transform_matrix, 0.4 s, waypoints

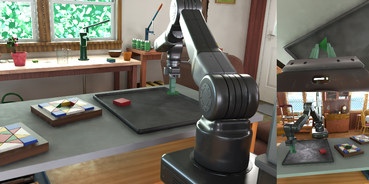R 705 -297 908, 0 0 -100, -92 39 0, 28. Base. Camera -445 547 1278, 84 -47 -26, -48 -87 2
matrix: -0.393 -0.920 -0.001 0.705 -0.920 0.393 0.003 -0.297 -0.003 0.002 -1.000 0.908; gripper: 0.028
base: 0.000 0.000 0.000

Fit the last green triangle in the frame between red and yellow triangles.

matrix: -0.418 -0.908 0.024 0.707 -0.909 0.417 -0.013 -0.246 0.002 -0.027 -1.000 0.947; gripper: 0.023
